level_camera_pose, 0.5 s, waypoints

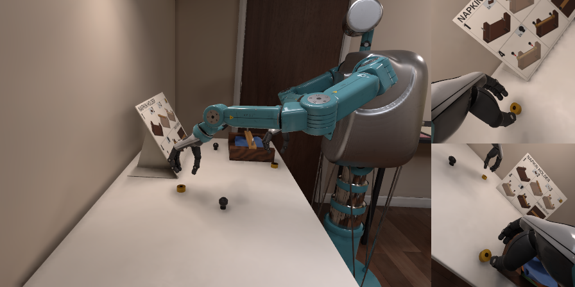R 269 358 1083, 1 100 1, -100 1 4, 40, tips 15 20 124, 24 74 125, 6 75 125. L -82 359 837, 1 100 0, 96 -1 -29, 40, tips 15 -20 124, 24 -75 125, 6 -76 125. Base. Camera 436, 1 30 95, 100 -4 0
R567590521501600501400501504040t500500500i500500500m500500500 L480590459501600500596499471040t500500500i500500500m500500500 B500500500

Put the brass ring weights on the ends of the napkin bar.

R568593520500600501400500502044t500498500i500501500m500501500 L476593458500600500596500472044t500503501i500498500m500500501
